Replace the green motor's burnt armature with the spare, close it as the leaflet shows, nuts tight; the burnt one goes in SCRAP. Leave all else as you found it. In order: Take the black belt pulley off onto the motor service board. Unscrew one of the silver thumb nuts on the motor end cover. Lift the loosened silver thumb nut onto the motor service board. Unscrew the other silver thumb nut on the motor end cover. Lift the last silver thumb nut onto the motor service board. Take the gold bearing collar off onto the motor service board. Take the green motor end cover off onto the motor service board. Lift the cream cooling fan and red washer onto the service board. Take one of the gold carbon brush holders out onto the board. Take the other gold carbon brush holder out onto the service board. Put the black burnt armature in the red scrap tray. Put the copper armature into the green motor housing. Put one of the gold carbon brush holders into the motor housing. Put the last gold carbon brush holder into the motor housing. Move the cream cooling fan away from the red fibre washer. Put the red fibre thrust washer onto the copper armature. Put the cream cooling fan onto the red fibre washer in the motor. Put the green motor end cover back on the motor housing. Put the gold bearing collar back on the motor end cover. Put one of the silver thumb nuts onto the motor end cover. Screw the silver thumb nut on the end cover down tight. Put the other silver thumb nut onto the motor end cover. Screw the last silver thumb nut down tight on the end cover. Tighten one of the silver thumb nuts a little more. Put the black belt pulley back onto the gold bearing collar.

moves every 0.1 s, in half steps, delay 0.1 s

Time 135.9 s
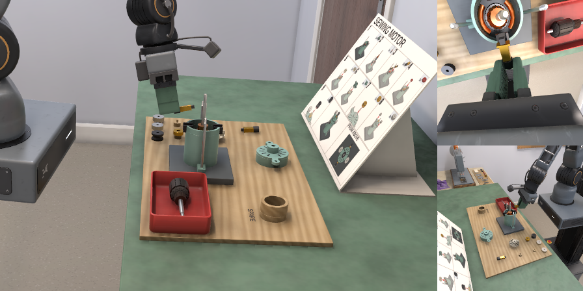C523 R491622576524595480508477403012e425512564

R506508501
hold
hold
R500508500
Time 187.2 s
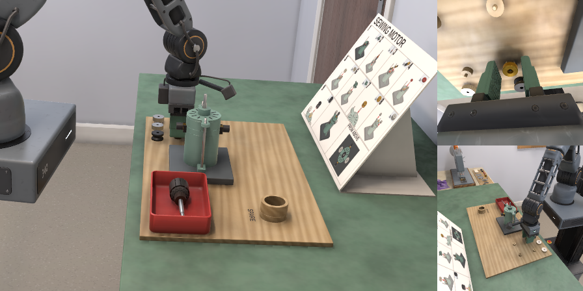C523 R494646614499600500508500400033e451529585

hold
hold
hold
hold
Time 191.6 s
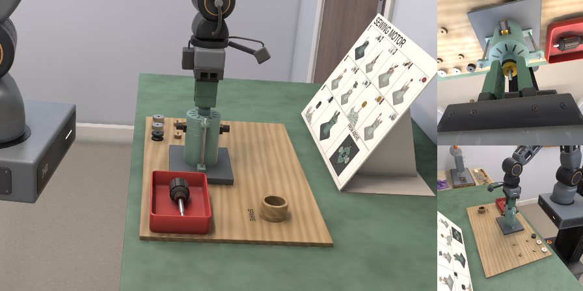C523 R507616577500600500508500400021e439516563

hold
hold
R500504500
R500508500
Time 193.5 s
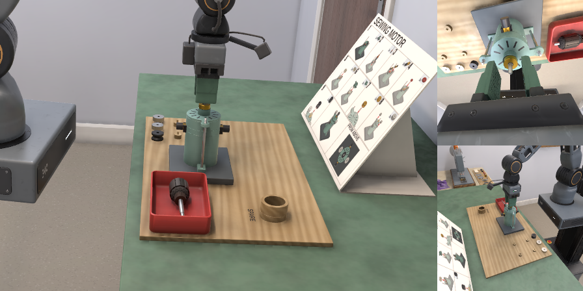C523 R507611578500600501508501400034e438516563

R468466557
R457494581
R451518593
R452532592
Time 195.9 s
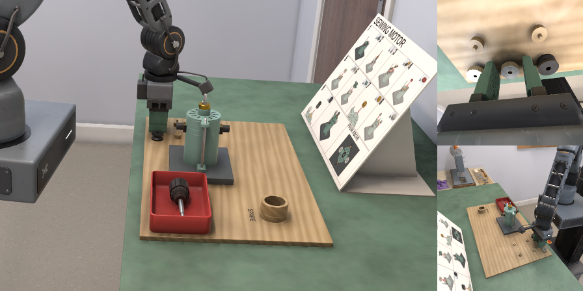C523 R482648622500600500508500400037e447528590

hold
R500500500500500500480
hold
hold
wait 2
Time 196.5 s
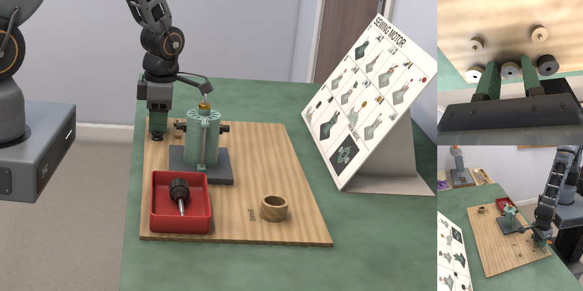C523 R482648622500600500508500400029e447528590

hold
hold
R500500500500500500492
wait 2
R502484499500486500500
R503464498500466500500
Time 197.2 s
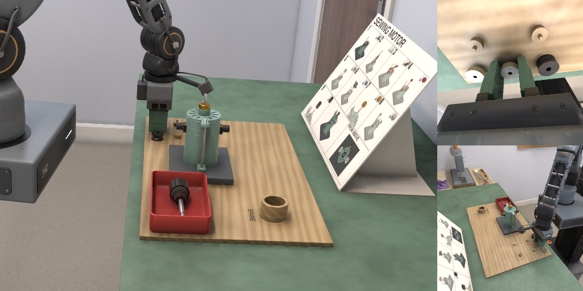C523 R482648622500600500509500400024e447528590

R507444490500432500500
R511432481500402500500
R519430473500388500500
R525434463498384501500
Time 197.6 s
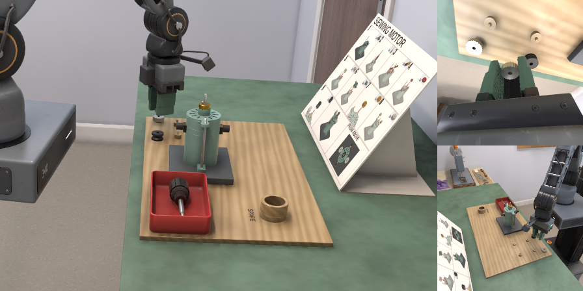C523 R484635619500600501561501421024e442523584

R531440456498382501500
R535444450500380500500
R537450446500382500500
R540456444499382498500
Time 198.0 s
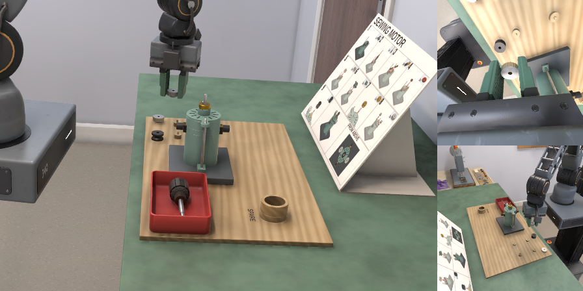C523 R491622610499600501600501496024e437518575

R543460441499380498500
R542466440500382500500
R544476439500382500500
R544488439500388500500
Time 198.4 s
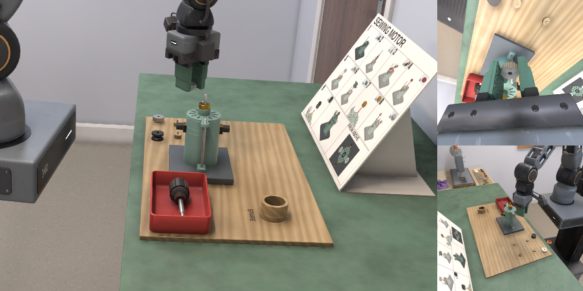C523 R500614597499600501567500574024e436516569

R533502454500412500500
R519512473499438498500
R507512490499468498500
hold
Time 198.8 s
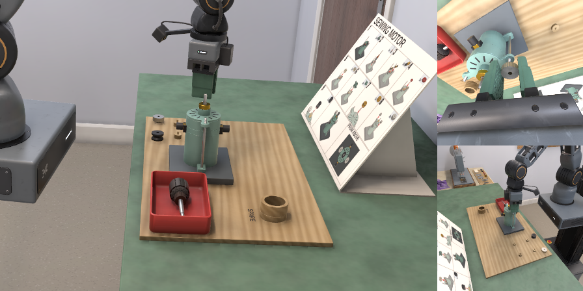C523 R506615589499600500516500599024e440517567

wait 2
R500502500
R500506500
R500510500
R500512500
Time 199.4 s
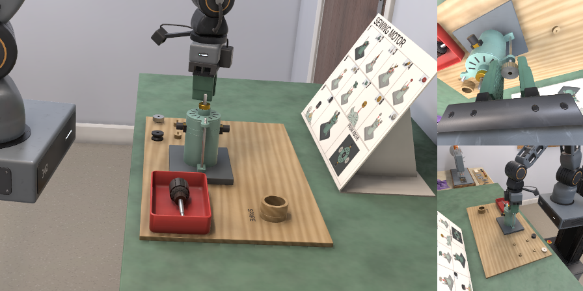C523 R506616589499600500514500599024e440517567

R500512500
R500510500
R500508500
R500500500
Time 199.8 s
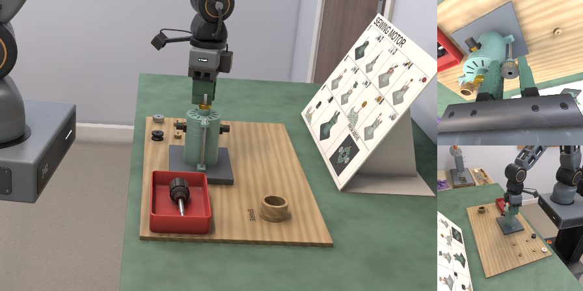C523 R506619589499600500515500599025e442518567

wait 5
R500500500500500500505
hold
hold
R500502500500530500500
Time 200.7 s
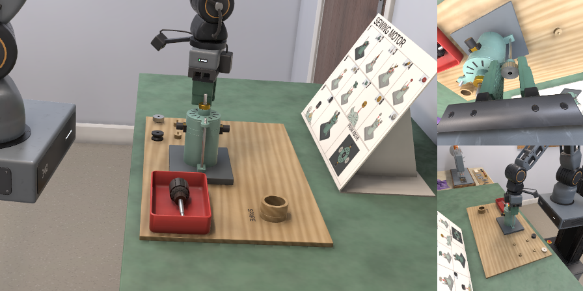C523 R506619589499600500515500599024e442518567

R500502500500578500500
R500502500500612500500
R500502500499620498500
R500502500499622498500
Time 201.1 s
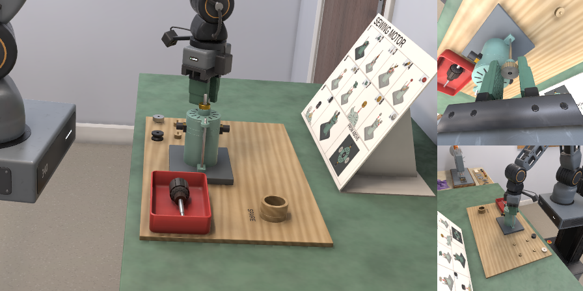C523 R506619589499600501559500581025e442518567

R500502500500622500500
R500502500500620500500
R500502500500622500500
R500502500500622500500
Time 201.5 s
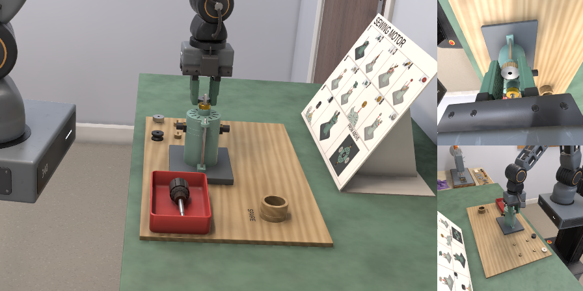C523 R506619589500600500600500494025e442518567

R500502500500622500500
R500502500498622501500
R500502500498620501500
R500502500500622500500
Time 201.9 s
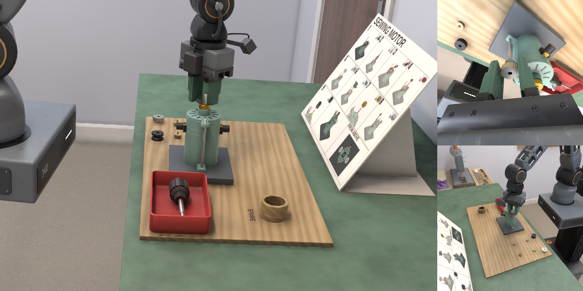C523 R506619589499600500566501425025e442518568

R500502500500622500500
R500502500500622500500
R500502500500622500500
R500502500498622501500
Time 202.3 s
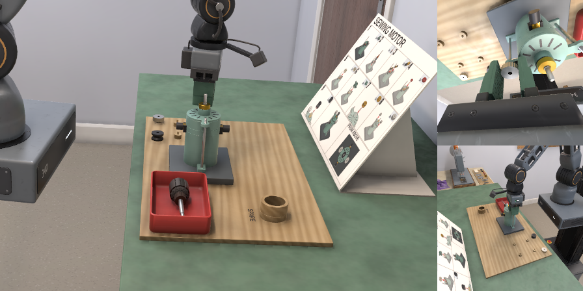C523 R506619589499600500483500401025e442518567

R500502500498620501500
R500502500498622501500
R500502500499622498500
R500502500497622500500
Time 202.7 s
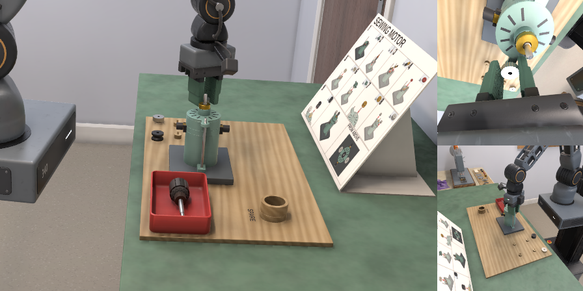C523 R506619589498600501412499452025e442518567

R500502500498620501500
R500500500500622500500
R500502500500622500510
R500502500500592500508
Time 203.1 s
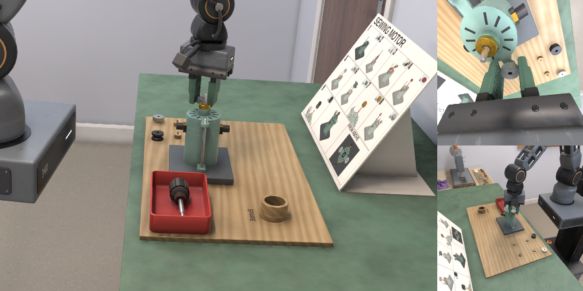C523 R506619589499600501408499538025e442518567

R500502500500542500500
R500500500500480500500
R500498500500422500500
R500498500500388500500
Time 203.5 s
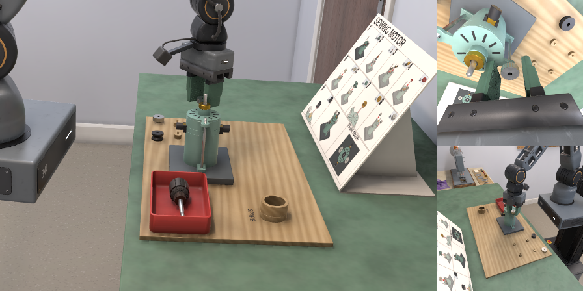C523 R506619589499600501425499567033e442518567

R500500500500380500500
R500500500501380502500
R500500500501378502500
R500500500502378499500
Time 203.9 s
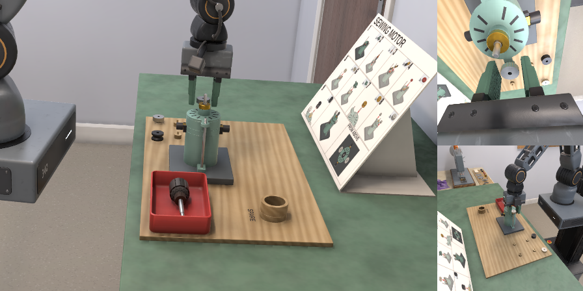C523 R506619589498600500403498477033e442518568

R500500500502380499500
R500500500500380500500
R502500499500378500500
R500500500501378502500
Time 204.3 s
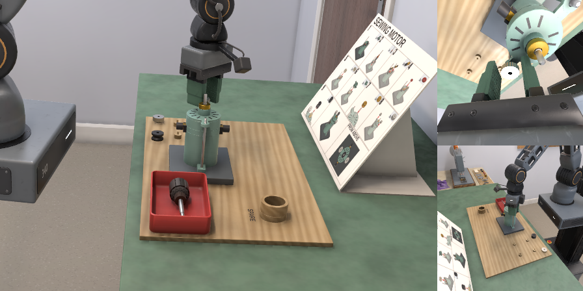C523 R506619589499600500448500415033e442518568

R500500500501380502500
R500500500500380500500
R500500500500380500500
R500500500500380500500
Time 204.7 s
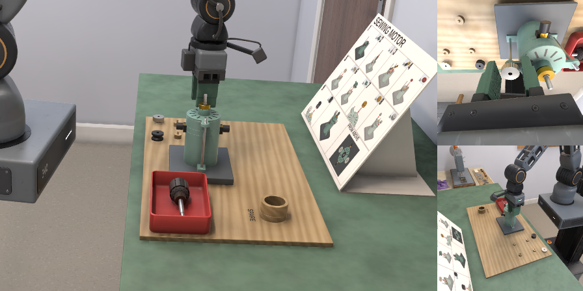C523 R506619589499600500544500410033e442518568

R500500500500378500500
R500500500500378500500
R500500500500378500500
R500500500501380502500
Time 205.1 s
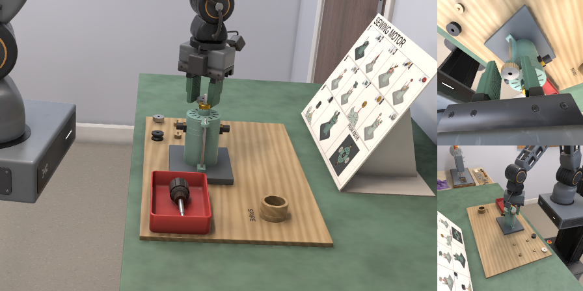C523 R506619589499600499598500479033e442518568

R500500500501380502500
R502500499502380499500
R500500500502380499500
R500500500500378500500
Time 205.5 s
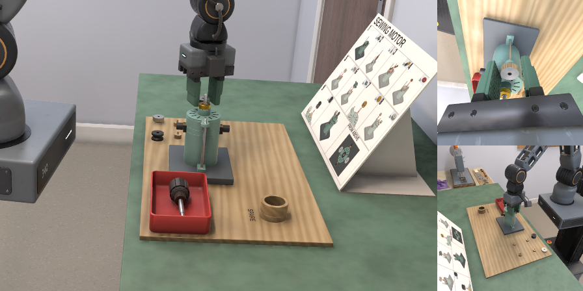C523 R506619589500600500578500563033e442518567

R500500500500378500487
R500500500500410500500
R499500498500458500500
R500500500500520500500
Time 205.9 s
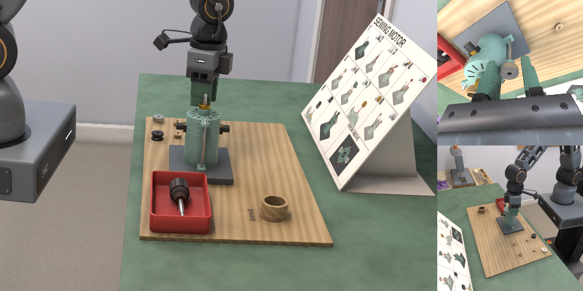C523 R506619589500600500519500598030e442518568

R500500500500578500500
R500500500500612500500
R500500500500620500500
R500500500500622500500
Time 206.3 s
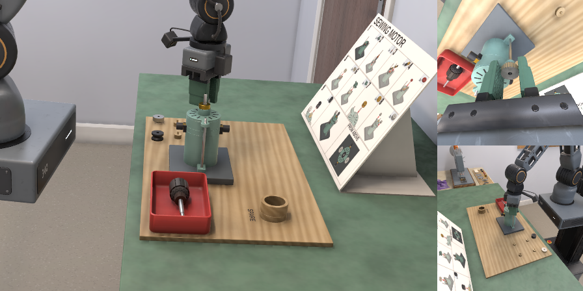C523 R506619589500600500559500581025e442518567

R500500500500622500500
R500500500500620500500
R500500500500622500500
R500500500498622501500
